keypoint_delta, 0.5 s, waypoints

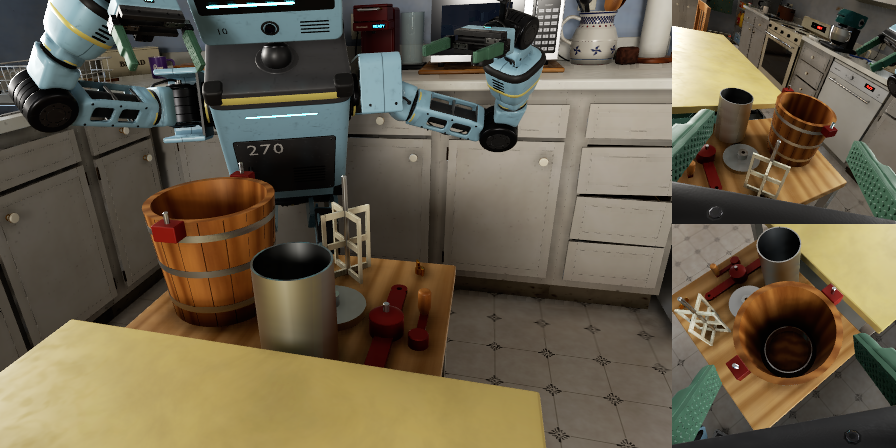R -291 63 865, 38 77 -51, -71 -11 -70, 110. L 218 81 975, -77 15 -62, -63 -7 77, 110. Base. Camera 477, -2 40 92, 100 5 0

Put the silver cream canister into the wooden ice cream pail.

R497500500501500500501501500 L498499500499501500500500500 B500435499
